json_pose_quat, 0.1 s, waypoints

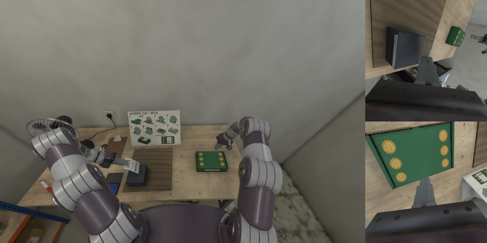R 533 -234 146, 1 38 -92, -1 92 38, 0. L 385 357 190, 13 -72 -68, 12 -67 73, 0. Base. Camera 26 3 882, 73 1 -69, 1 -100 0
{"right": {"position": [0.533, -0.234, 0.146], "rotation": [0.004, -0.003, 0.981, 0.195], "gripper": 0.000}, "left": {"position": [0.385, 0.357, 0.190], "rotation": [0.398, 0.913, 0.080, 0.037], "gripper": 0.000}, "base": [0.000, 0.000, 0.000]}

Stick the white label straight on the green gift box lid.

{"right": {"position": [0.531, -0.288, 0.146], "rotation": [0.001, 0.000, 0.983, 0.183]}, "left": {"position": [0.418, 0.286, 0.191], "rotation": [0.394, 0.898, 0.178, 0.083]}}
